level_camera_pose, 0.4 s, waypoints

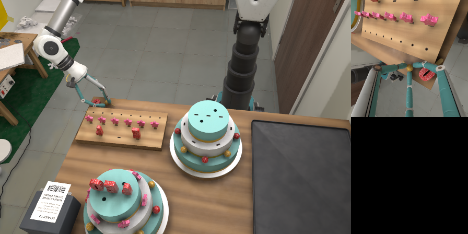R -320 800 703, 47 88 -10, -81 48 35, 21, tips 0 -16 199, 16 9 200, -14 8 200. Base. Camera 1638, -3 79 61, 100 4 0
R420700426547588490419548535021t500500500i500500500m500500500 B500500500

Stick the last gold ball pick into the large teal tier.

R420700426547588490419548535016t500503499i496498500m505497498
